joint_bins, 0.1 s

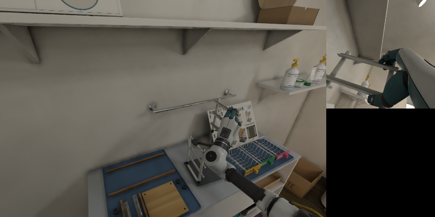R joints -4 55 85 -72 -75 114, 413 -651 374, 36 -93 -8, -2 -9 100, 70, tips 15 4 124, 23 93 125, 6 86 125, -10 43 56, -22 42 51. Torso joints 382. Base. Head -33 26. Camera 77 -56 734, 75 -49 -45, -54 -84 1

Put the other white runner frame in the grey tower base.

128 127 127 127 128 129 147 128 128 128 128 128 128 128 128 128 128 128 128 128 128 128 128 128 128 128 128 128
